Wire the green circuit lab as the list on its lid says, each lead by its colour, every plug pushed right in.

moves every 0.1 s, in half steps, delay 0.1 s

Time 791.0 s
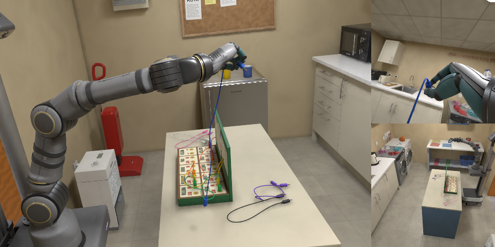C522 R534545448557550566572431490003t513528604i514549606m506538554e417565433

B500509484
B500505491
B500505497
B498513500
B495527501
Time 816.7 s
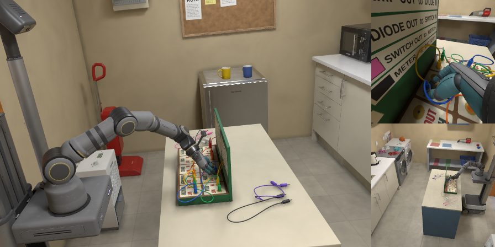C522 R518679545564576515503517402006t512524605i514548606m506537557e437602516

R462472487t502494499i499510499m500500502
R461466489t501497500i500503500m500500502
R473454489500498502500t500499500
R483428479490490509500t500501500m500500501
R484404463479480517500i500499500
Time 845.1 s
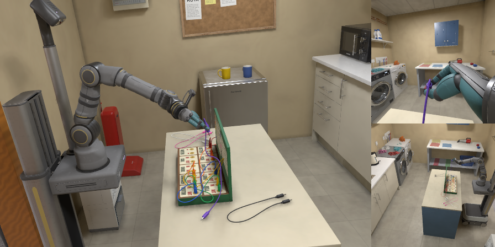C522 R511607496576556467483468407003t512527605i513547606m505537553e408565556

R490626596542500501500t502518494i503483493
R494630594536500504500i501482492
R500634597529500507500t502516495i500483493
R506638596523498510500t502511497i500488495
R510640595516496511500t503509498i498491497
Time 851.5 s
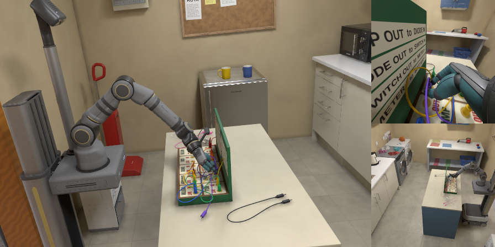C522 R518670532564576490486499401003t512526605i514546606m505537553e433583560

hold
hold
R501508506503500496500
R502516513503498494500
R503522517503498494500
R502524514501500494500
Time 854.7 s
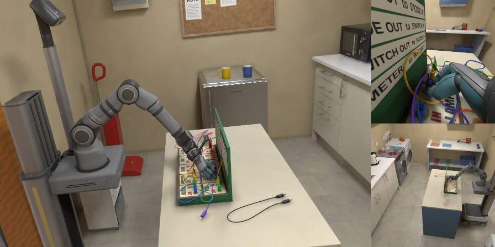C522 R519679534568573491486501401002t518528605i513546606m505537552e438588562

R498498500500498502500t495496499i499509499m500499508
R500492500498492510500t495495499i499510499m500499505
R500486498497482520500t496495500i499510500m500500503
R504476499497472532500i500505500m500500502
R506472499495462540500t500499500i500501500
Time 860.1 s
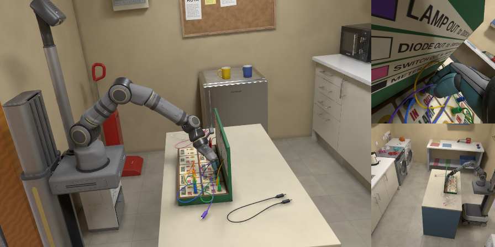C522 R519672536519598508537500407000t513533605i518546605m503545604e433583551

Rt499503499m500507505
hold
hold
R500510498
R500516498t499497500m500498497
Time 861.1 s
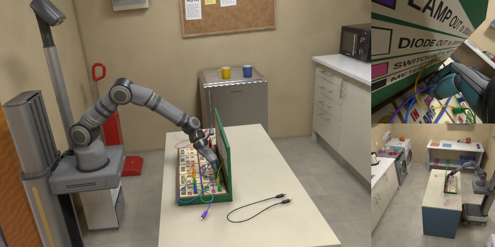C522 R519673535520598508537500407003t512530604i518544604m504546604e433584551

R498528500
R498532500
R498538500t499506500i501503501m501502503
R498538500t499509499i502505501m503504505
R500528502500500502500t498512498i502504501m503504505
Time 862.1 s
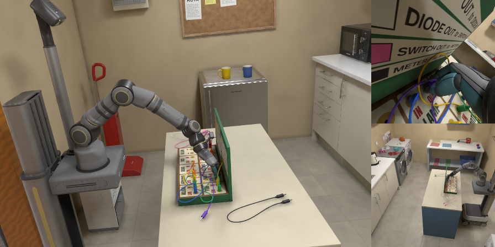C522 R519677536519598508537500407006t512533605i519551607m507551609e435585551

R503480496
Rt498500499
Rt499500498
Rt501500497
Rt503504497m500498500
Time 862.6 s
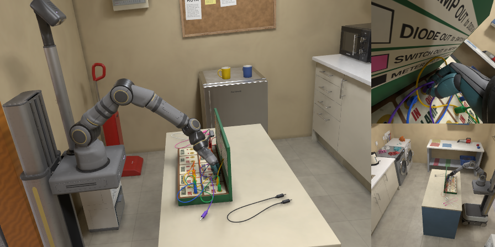C522 R519675535519598508537500407006t508531604i519550607m506549608e434584551

Rt504507497m501500500
Rt505510498
hold
Rt501491500i501510500m501508501
Rt499481499i500512500m501515501
Rt500483498i499511499m501514500
Rt499487499i499508500m499508499
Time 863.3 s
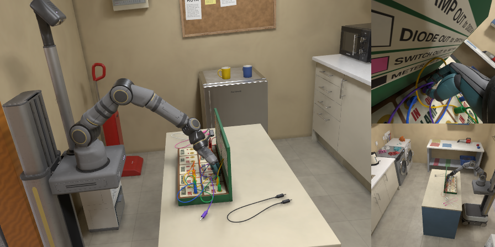C522 R519675535519598508537500407011t510529603i519553606m508553609e434584551

Rt500497501i499502500m497500498
Rt501501502i500499500m497498498
Rt501503502m497498498
Rt501503501i500498499m498499498
hold
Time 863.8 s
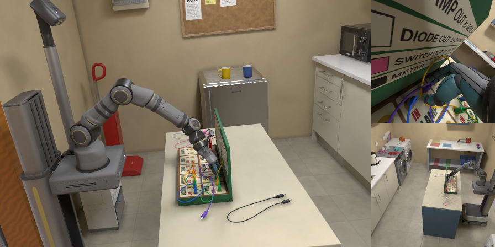C522 R519675535519598508537500407033t510516604i518562606m505561607e434584551

hold
hold
R500496500t503500500i495502500m500479479
R500494500t503511498i496492498m501477457
R500490500t502501500i495501500
R498486500t501510498i498493498m501495475
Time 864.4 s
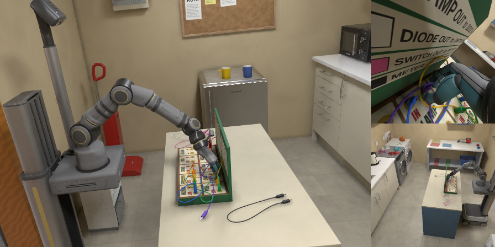C522 R519674535519598508537500407019t512519604i515559605m504542587e434584551

R483482493t500496501i498504501m500500495
R468476486m501499498
R468464486
R476450488
R484424477502506502500
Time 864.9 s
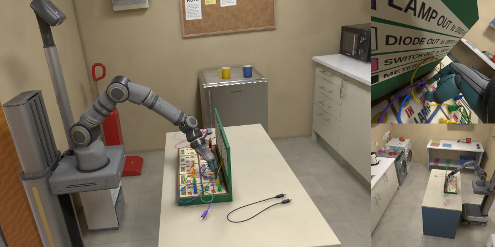C522 R516671534520598508537500407015t512520604i513559605m505537563e430580551

R481404454501516506500
R470412418503528509500
R457438383504538513500
R449478359506546515500
R445510346507550517500
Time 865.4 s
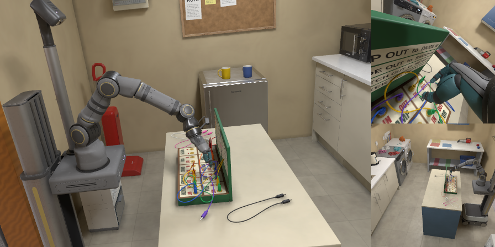C522 R511656524517598507526502403016t512519604i513560605m506536562e423575548

R446534345507554517500
R445550346507554517500
R449570359506550515500
R454582376504542513500
R465578407502530511500
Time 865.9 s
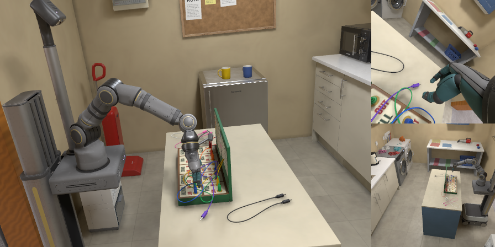C522 R500661495508599507491508401016t512519604i513560605m506536562e427581538

R476560437501520506500
R486538463
R493522481
R497510491500502500500
R499504496
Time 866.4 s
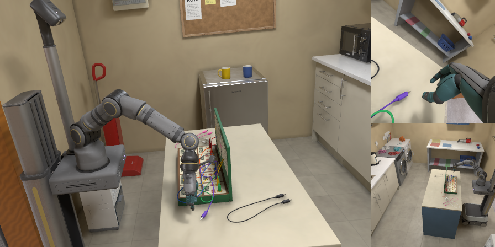C522 R495672482505600508477509403016t512519604i512560605m506536562e431590531

hold
hold
hold
R504502503497494504500
R509502508496484510500
R514504513491466517500
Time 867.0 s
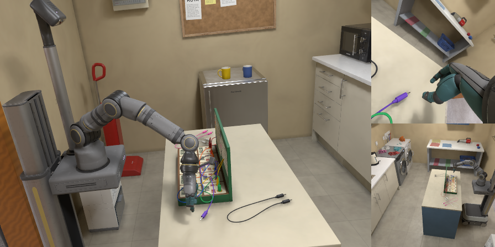C522 R495674481504600507477508403016t512519604i513560605m506536562e431590531

R520506516488450524500
R521508518484436532500
R523510518482430535500e516504523
R523508520481426537500
R523508520479424537500
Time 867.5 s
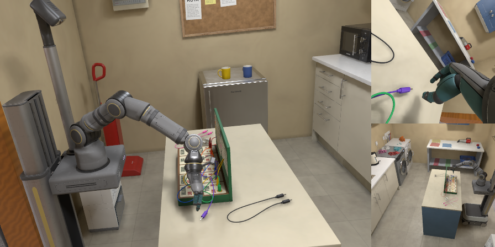C522 R498675484487599499507499400016t512519604i513560605m506536562e433591533

R521508520481422537500
R521510520481422539500
R521510520481424537500
R519510519482430535500
R517508517485446526500
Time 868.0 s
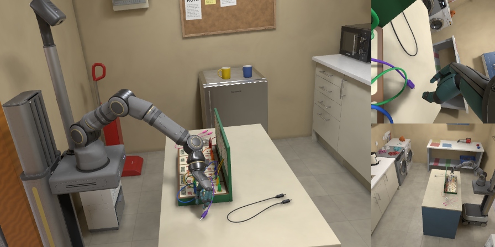C522 R502677487468591472560496420016t512519604i512560605m506536562e435591537

R512506512491462519500
R509504508494478511500
R505502505497488506500
hold
hold
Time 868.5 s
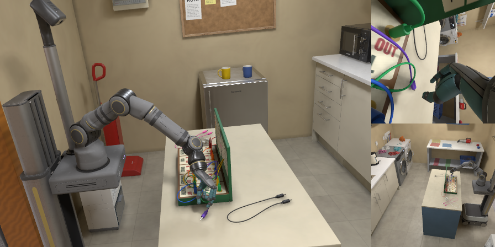C522 R504677489466585459577500436016t512519604i512560605m506536562e436591538

R500500500500498500500
hold
hold
hold
R500532500
R500562500
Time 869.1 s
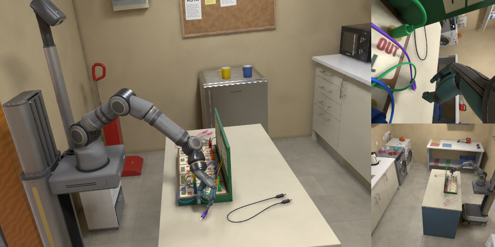C522 R504678489467585459577500437016t512519604i512560605m506536562e436591538

R500574500
R500564500
R500538500
hold
hold
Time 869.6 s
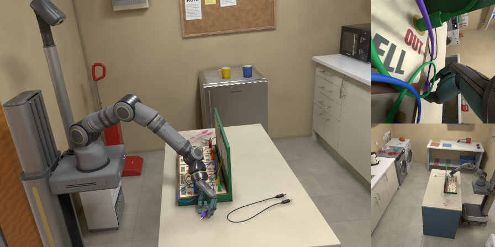C522 R504689489467585459577500437016t512519604i512560605m506536562e439597538

R500502500
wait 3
Rt500506500i500494500
hold
Ri500494500
Rt500504500i500494500
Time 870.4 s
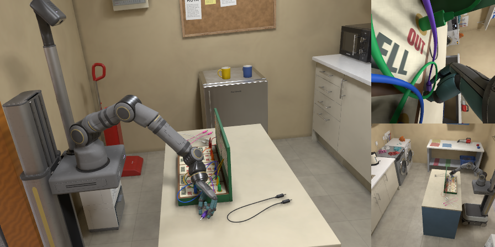C522 R504689489467585459577500437011t512523605i512556606m506536562e439598538

Rt500504500i501494500
Rt500504500i501494500
Rt500505500i501494500
Rt500503499i500496499
Rt501509497i501490496m500500499
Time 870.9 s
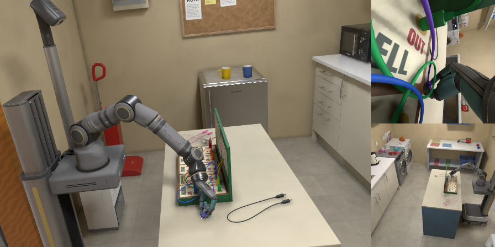C522 R504689489467585459577500437004t513527605i513550606m506536562e439598538

Rt502515494i503485493m500500497
Rt502517494i503484493
Rm500500497
Ri502484494m500500497
hold
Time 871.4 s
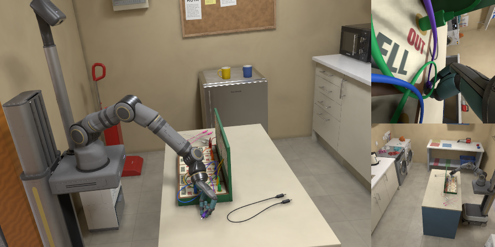C522 R504689489467585459577500437002t513528604i514548605m506536560e439598538

Rm500500497
hold
hold
Rm500500498
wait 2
R500482500m500501498
R500460500499502496500
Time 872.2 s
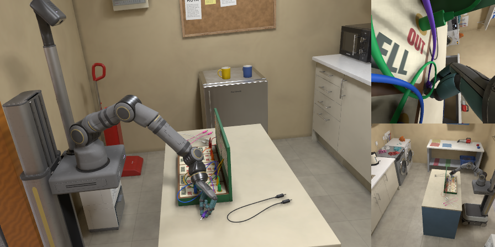C522 R504689489467585459577500437002t513528604i513548605m506536554e439598538

R497420506497510481500
R496384513498520467500
R492354523500532451500
R489340531503540438500
R487338538506544428500
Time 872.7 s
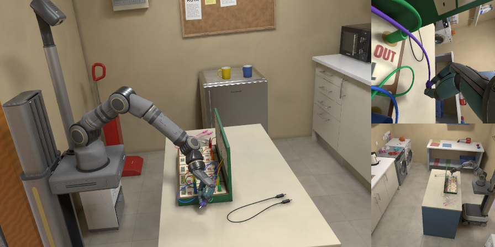C522 R504677490473587460573491432002t513528604i513548605m506537553e434587541

R484344548509546422500
R482362570514544419500
R477384596518540420500
R475420622523536423500
R472452637529532428500
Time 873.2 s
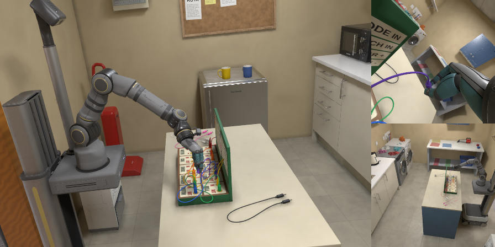C522 R502646501512594468536466413002t513528604i513548605m506537553e418570550

R472478649532528430500
R473494656536524435500
R473502660537520437500
R472512662539516440500
R473534656537514448500
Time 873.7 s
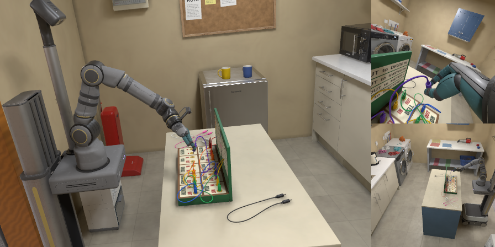C522 R498639530550584481504475403002t513528604i513548605m506537553e406564559

R475560646536514457500
R480596626529514471500
R486620605523516482500
R491630576515514493500
R493624552508512499500
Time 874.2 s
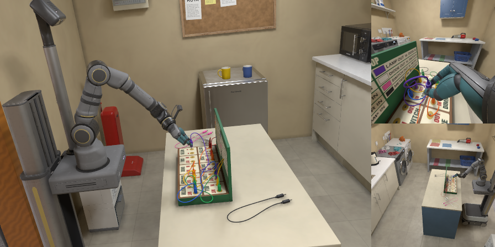C522 R495649556570571491492496400002t513528604i513548605m506537553e412566564

R495592528
R498558514501504504500
R499528504
R500512500
R500506498500500502500
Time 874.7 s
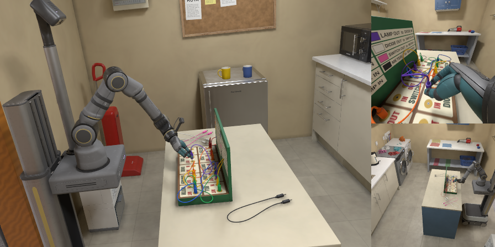C522 R494668565570571490485500401002t513528604i513548605m506537553e425575568

hold
hold
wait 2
R501508504
R503518509498500498500
R504526511
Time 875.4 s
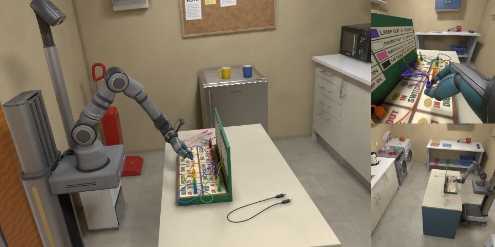C522 R494669565570571490485500401002t513528604i513548605m506537553e425575568

R505528509
R503524505
R502518500
R500512500
R500510498
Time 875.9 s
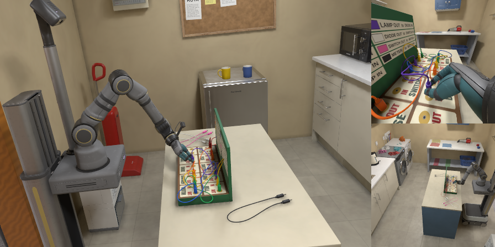C522 R494674566570570489485499401002t513528604i513548605m506537553e429579570

R500510500
R500510498
hold
R500506498
hold
